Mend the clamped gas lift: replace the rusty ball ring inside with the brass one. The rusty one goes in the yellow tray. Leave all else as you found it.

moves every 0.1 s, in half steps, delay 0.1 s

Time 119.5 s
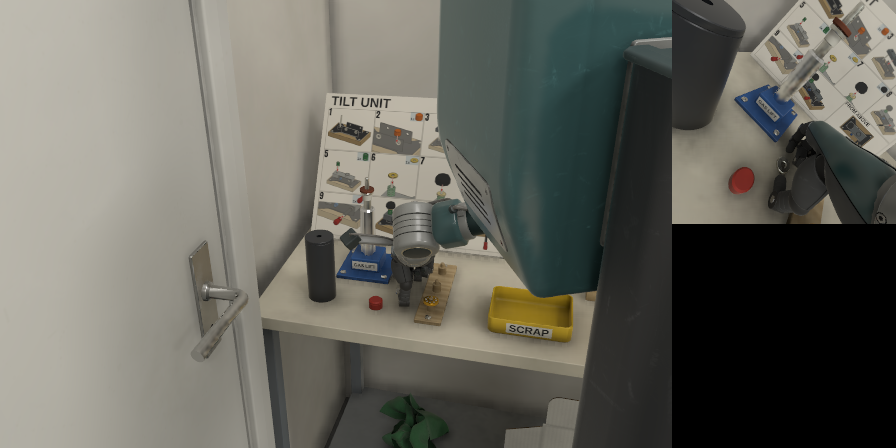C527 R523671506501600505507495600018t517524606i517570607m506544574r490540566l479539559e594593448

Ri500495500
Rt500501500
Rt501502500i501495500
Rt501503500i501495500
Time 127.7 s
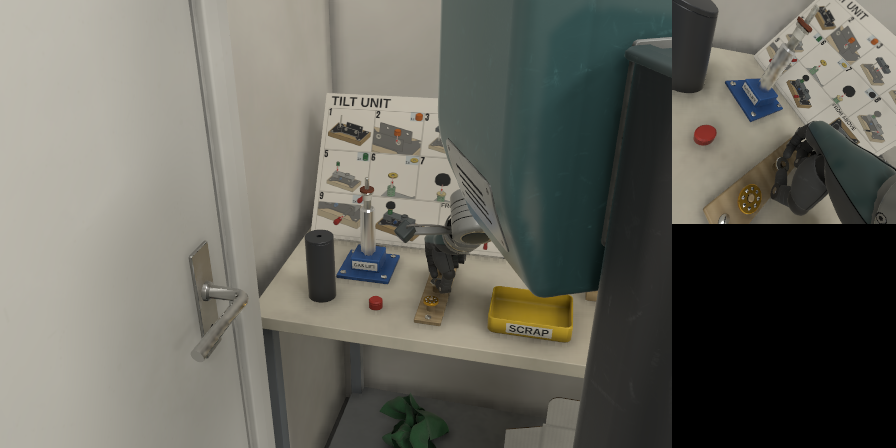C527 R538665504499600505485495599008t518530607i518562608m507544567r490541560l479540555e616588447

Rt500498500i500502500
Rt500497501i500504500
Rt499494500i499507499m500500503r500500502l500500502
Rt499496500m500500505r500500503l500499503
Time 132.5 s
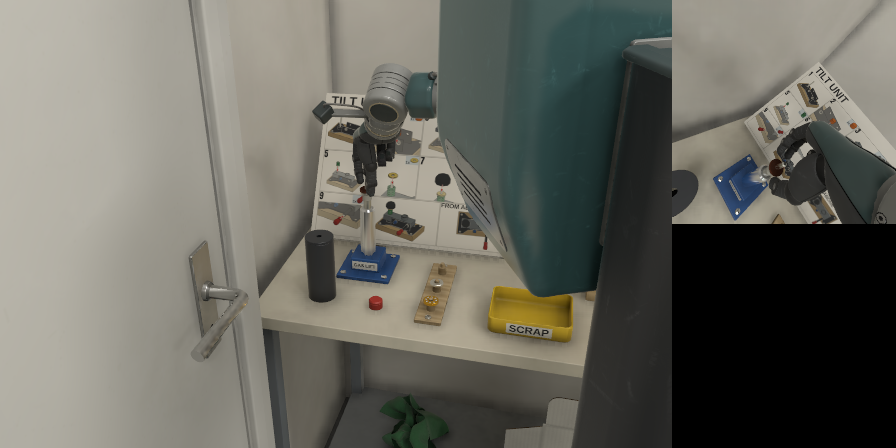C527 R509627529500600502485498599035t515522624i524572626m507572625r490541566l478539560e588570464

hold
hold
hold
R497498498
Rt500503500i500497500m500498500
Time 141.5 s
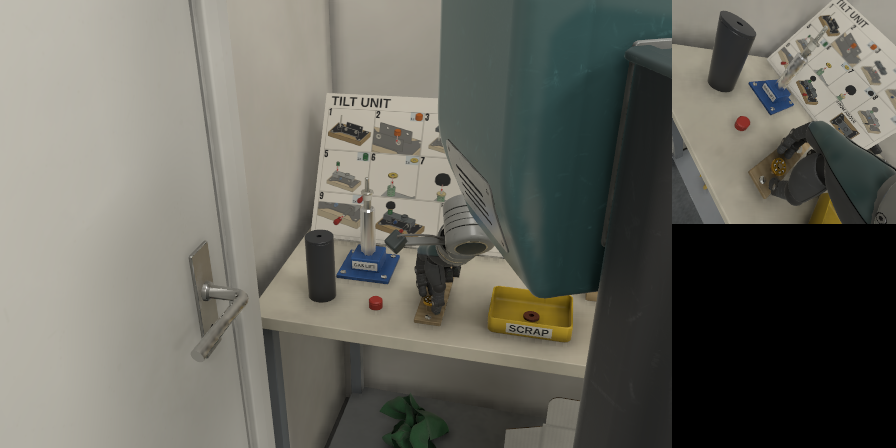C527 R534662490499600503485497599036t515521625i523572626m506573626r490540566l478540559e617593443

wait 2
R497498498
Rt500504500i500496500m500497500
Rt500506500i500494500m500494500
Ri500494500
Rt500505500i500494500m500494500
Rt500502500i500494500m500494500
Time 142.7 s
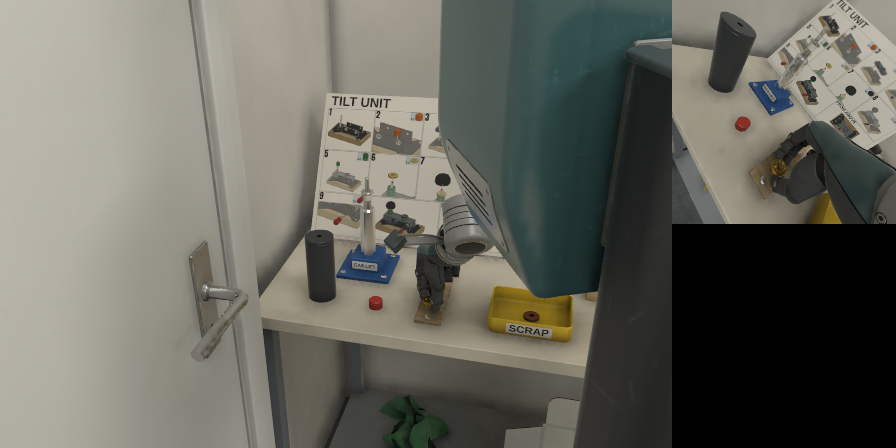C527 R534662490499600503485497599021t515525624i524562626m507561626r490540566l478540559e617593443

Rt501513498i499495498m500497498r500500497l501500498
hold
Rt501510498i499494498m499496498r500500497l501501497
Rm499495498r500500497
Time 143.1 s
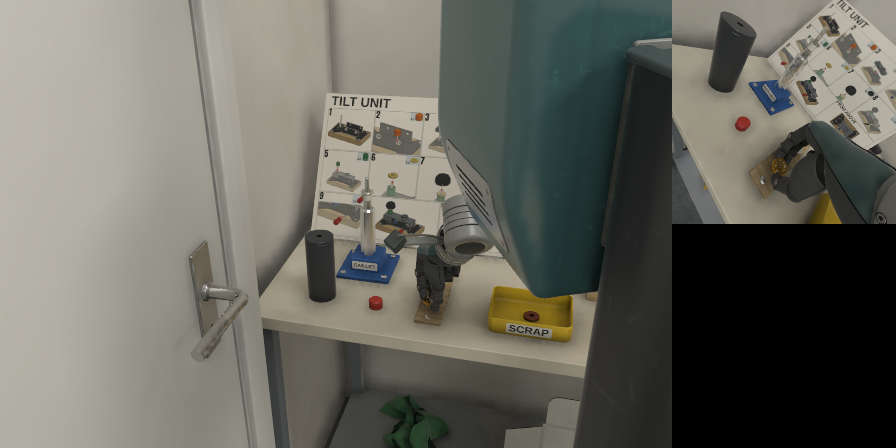C527 R534662490499600503485497599019t515528624i524562626m506561625r490540563l479540557e617593443

Rr500500497l500500498
Rt502510498r500500497l500500498
R499496497r500500497l500500498
R498482496t502511497l500501498
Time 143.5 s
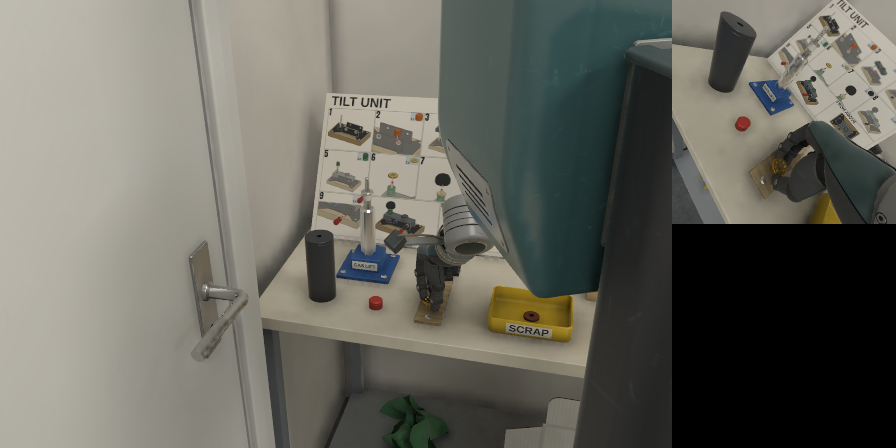C527 R534662490499600503485497599018t515527625i524561626m506561625r490540559l479540554e617593443

R497464498i499493498r500501498l500501498
R495442504l500501498e506476520
R491424511
R484410525r499501499l500501499
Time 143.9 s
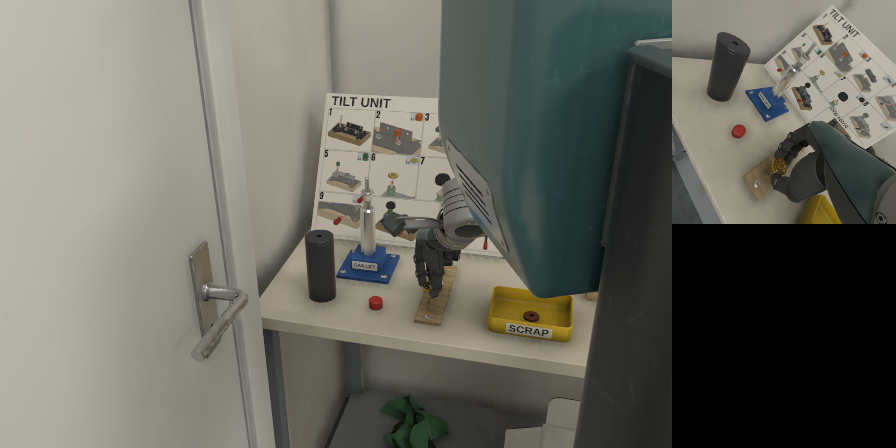C527 R533653490499600503485497599018t515528624i524561626m506561625r490541557l478542552e618590445

R475406536
R465408549
R460412555i498493498r500501499e460460545
R458420563e452456546
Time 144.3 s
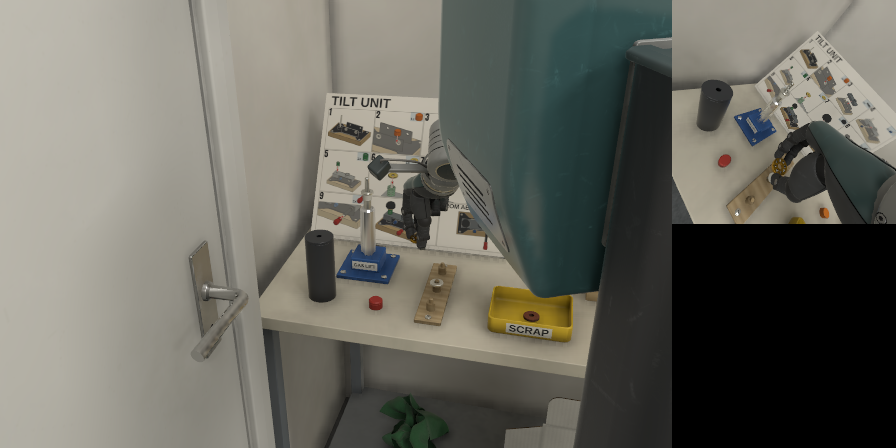C527 R526632501499600502485497599018t515528624i524561626m506561625r490542556l478542551e612582454

R456426569501500498500
R453432574
R450438575
R451452573
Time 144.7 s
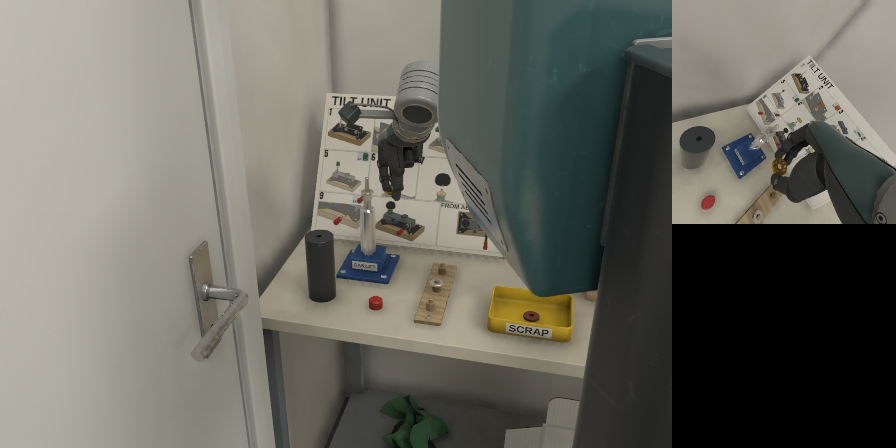C527 R517618516500600502485498599018t515528624i524561626m506561625r490542556l478542551e600573462

R455468568
R464490553
R477508533
R489512514
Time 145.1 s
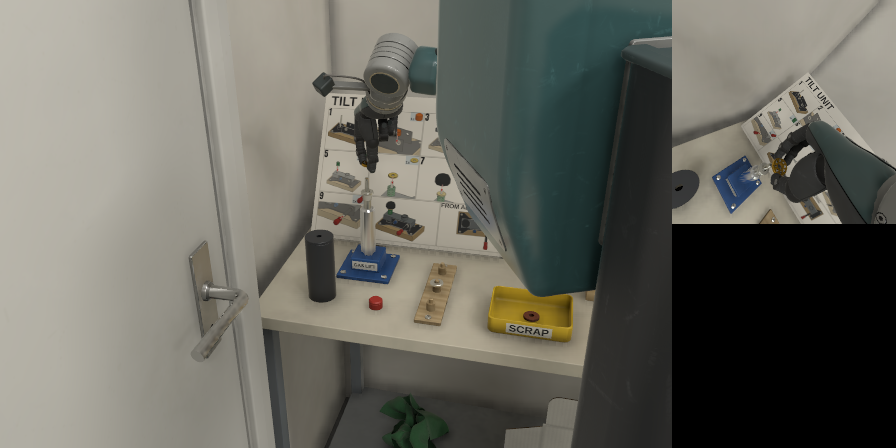C527 R510615527500600502485498599018t515528624i524561626m506561625r490542556l478542551e590569464

hold
hold
hold
hold
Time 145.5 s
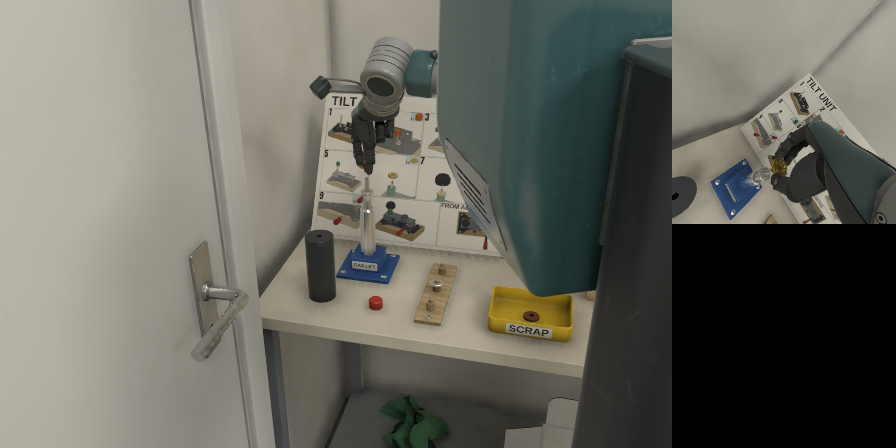C527 R509616529500600503485497599018t515528624i524561626m506561625r490542556l478542551e588570464

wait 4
R500506496e499496502
R499512494
R499514497
R498514496
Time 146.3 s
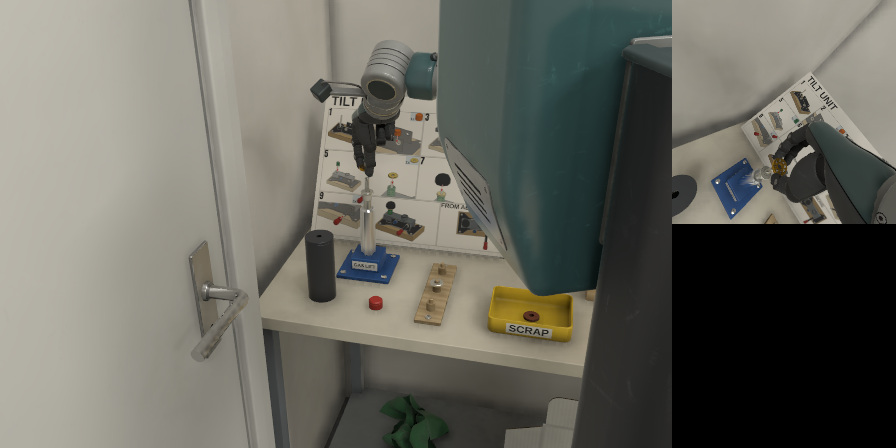C527 R509617528500600503485497599018t515528624i524561626m506561625r490542556l478542551e588569464

R499510497
hold
hold
R498498496
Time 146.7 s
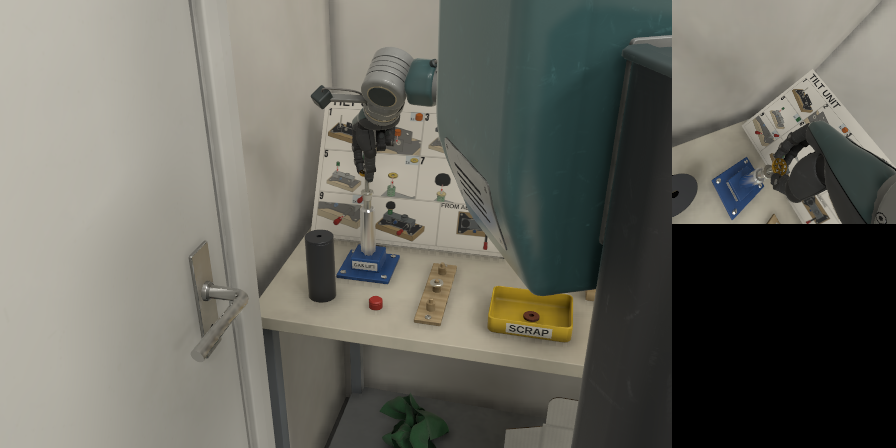C527 R509620528500600503485497599018t515528624i524561626m506561625r490542556l478542551e588570464

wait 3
R498500496
R498502496t501511498i498492498m501497499r500501500
R498506496
R499508497
R499508497
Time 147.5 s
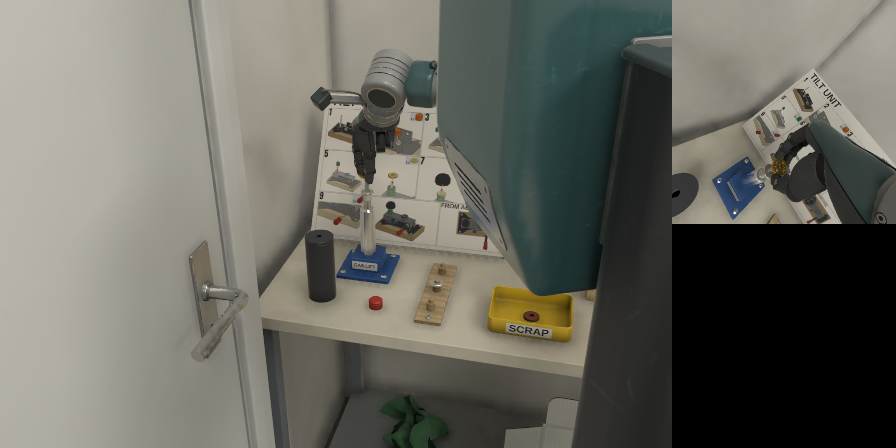C527 R509620528500600503485497599019t515527625i523561626m507561625r490543556l478542551e588571464

hold
hold
R498500496
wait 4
R498500499
hold
hold
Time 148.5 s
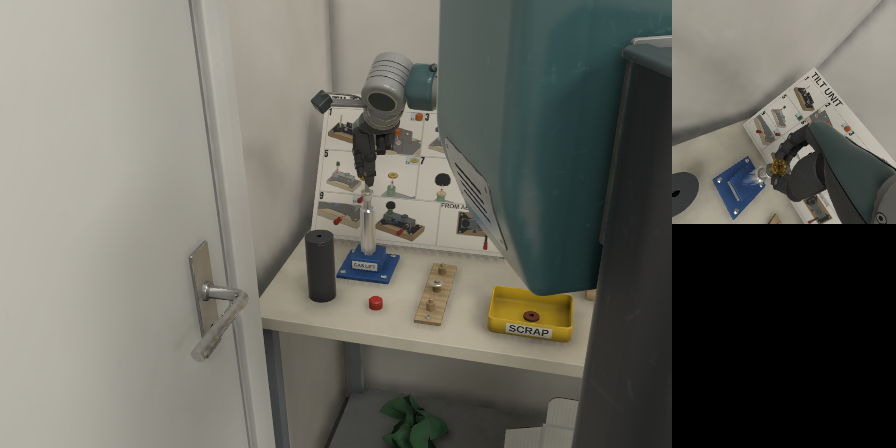C527 R509621528500600503485497599019t515527625i523561626m507561625r490543556l478542551e588571463

R499500497
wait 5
R498500499
hold
hold
R498502496
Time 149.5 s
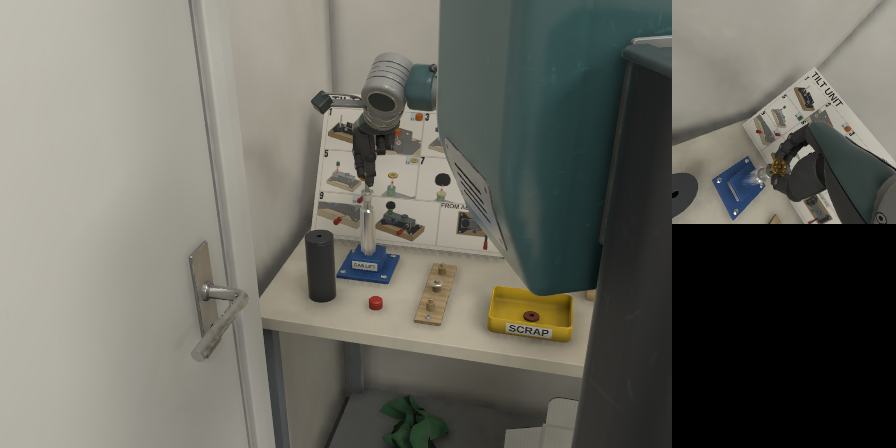C527 R509622529500600503485497599019t515527625i523561626m507561625r490543556l478542551e588571463

hold
Rt503512497
hold
hold
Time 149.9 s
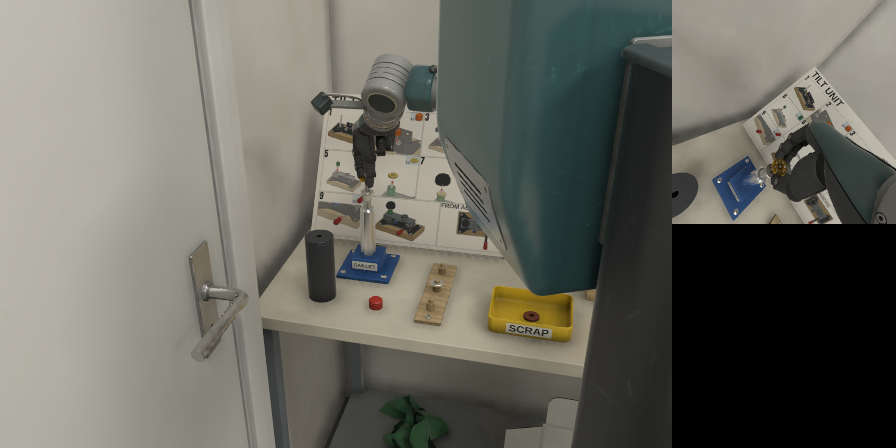C527 R509622529500600503485497599018t515528625i523561626m507561625r490543556l478542551e588572463

hold
hold
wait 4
R497500498
R497506498
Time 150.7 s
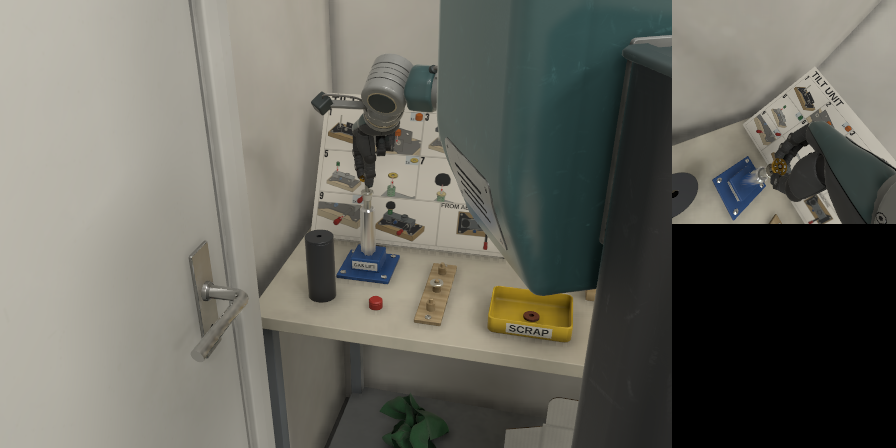C527 R509622528500600503485497599018t515528625i523562626m507561625r490543556l478542551e588572463

R498512496
R498516496
R498514499
R498514499
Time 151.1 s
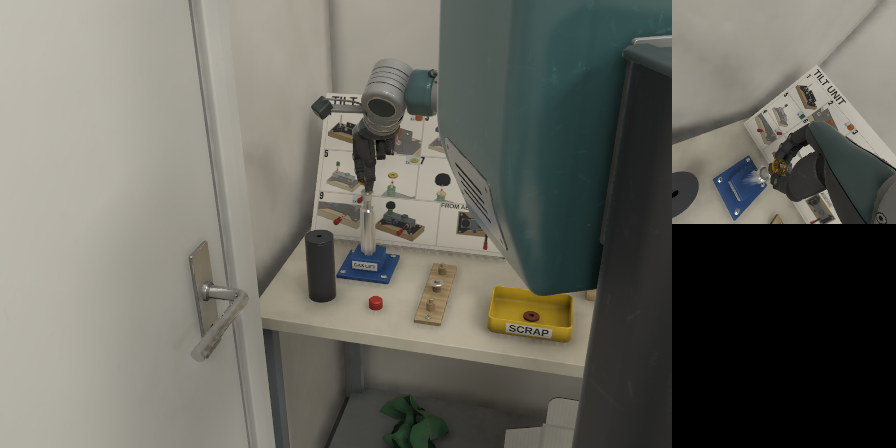C527 R509624528500600503485497599018t515528625i523562626m507562625r490543556l478542551e587572463

R498514496
R498510496
Rt501508498i500494498m500497499
Rt500503500i500498500m500499500
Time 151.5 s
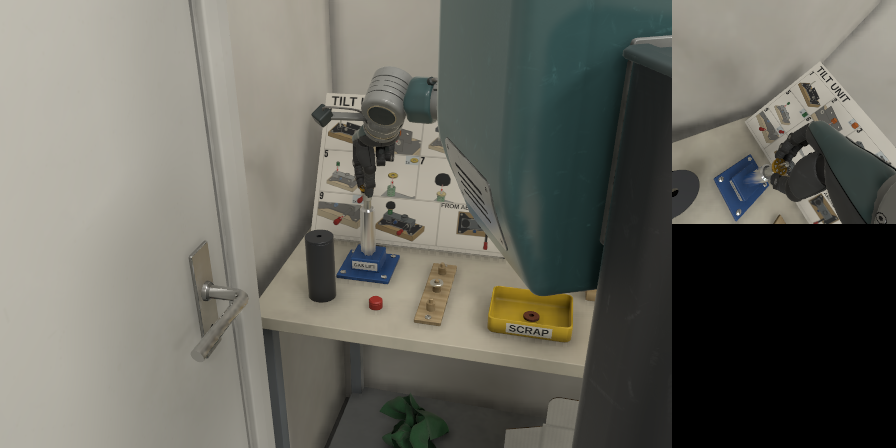C527 R509627529500600503485497599018t515528625i523562626m507562625r490543556l478542551e587574462

Rt500499500i500501500m500501500
Rt501499500i499502500m500501500
Rt501498500i499502500m500502500
Rt501498500i500503500m500502500
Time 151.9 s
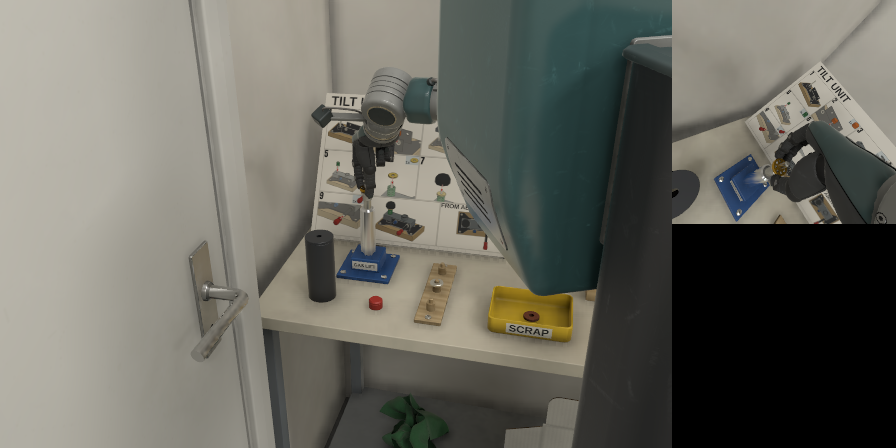C527 R509627528500600503485497599022t515526625i523563626m507563626r490543556l478542551e587574462

Rt500495500i500507500m500507500r500499501l500499501
Ri500508499m500507499r500500503
Rt500498499r500498506l500498503
R501498498i501502500r500499503l501498506
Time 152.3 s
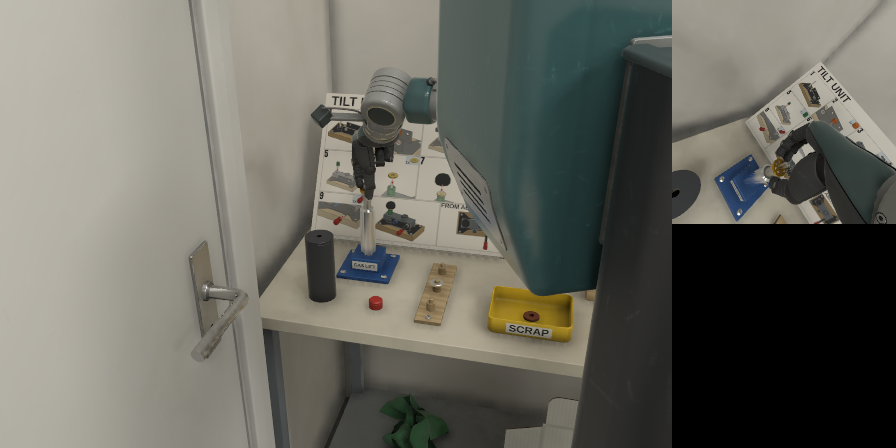C527 R509627528500600503485497599032t515522625i523569626m507569626r490542557l478542552e587574462

R503498499t500501500i501500500r500497504
Rr500498504l500500503
Rl500500502
Rr500500502
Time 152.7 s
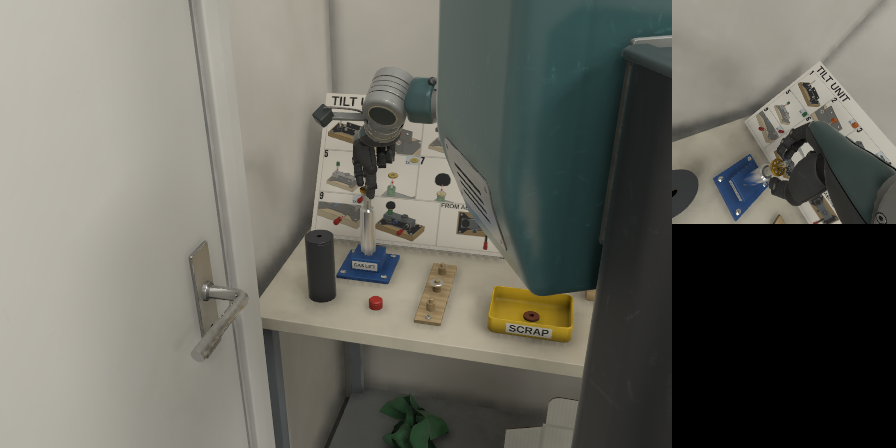C527 R509627529500600503485497599034t515522624i524571626m507571625r490539563l478540558e587574462

Rr500501501
R497492498r500501501
R498476496
R499460497
R499452497
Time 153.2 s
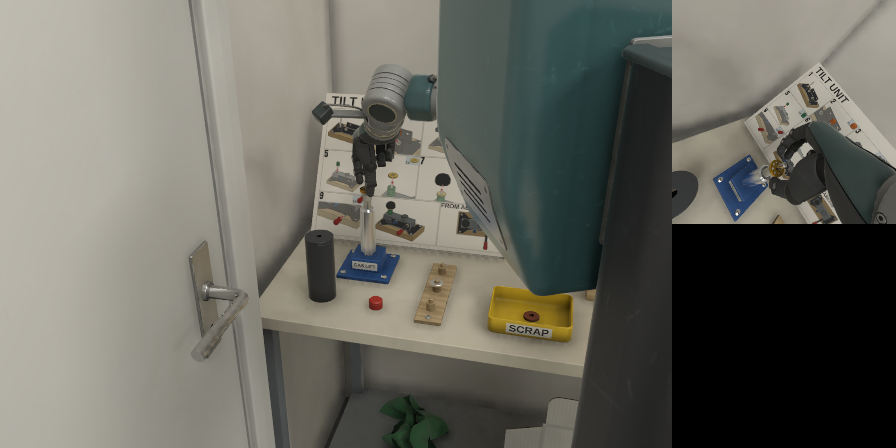C527 R509625529500600503485497599034t515522625i524571625m507571625r490540566l478540559e587573463

R505452492e514478511
R517460480
R540476463
R556494448
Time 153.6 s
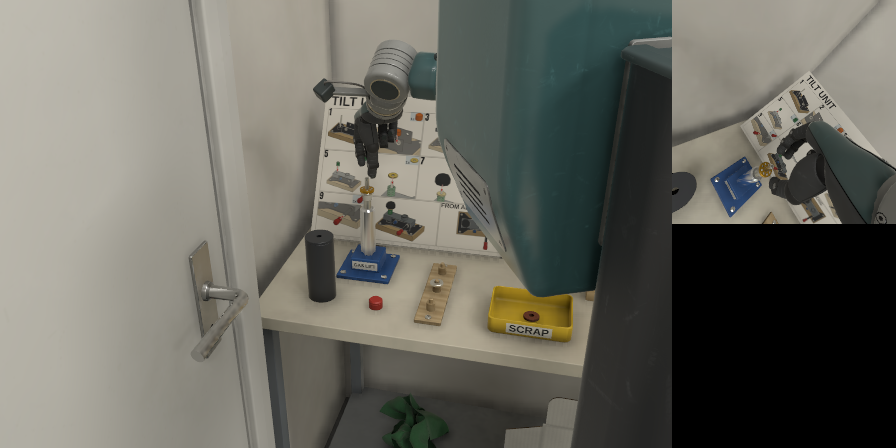C527 R512615526500600503485497599034t515522625i524571625m507571625r490540566l478540559e594570464

R567514438
R569534435
R563554441
R556570448e562526466
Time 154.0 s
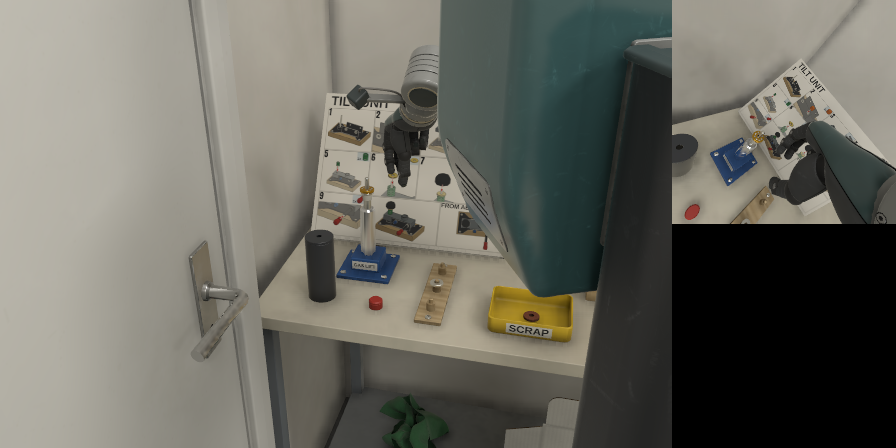C527 R524618516500600503485497599034t515522625i524571625m507571625r490540566l478540559e608574460

R547580456e549526467
R537588464e536530466
R527596472e521534466
R520600480e508536469
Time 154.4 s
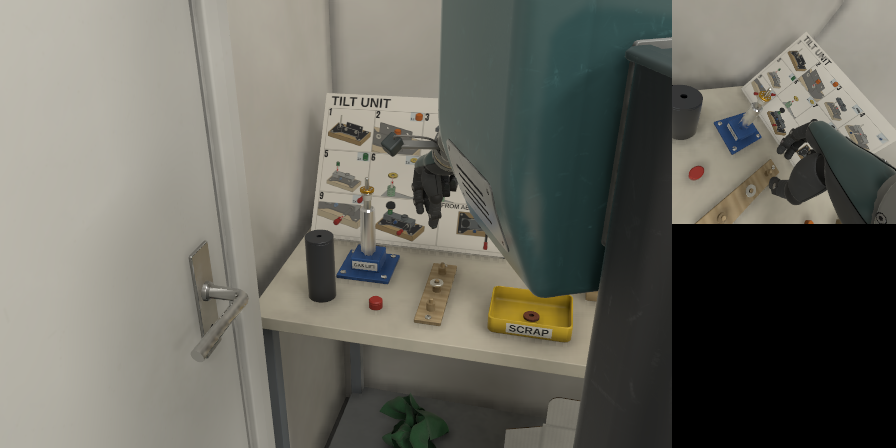C527 R535634507500600503485497599034t515522625i524571625m507571625r490540566l478540559e618580453

R513594487e499534476
R505582492e490528482
R500562496
R499546497
